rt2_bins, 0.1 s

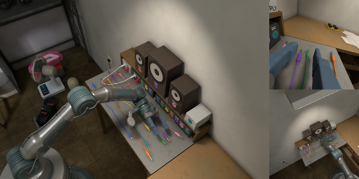R 718 -10 65, 20 -90 -38, -98 -22 1, 47. Base. Camera 456 -517 1167, 16 60 -78, 95 -30 -3

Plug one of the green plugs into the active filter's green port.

0 129 123 126 128 127 127 123 128 128 128
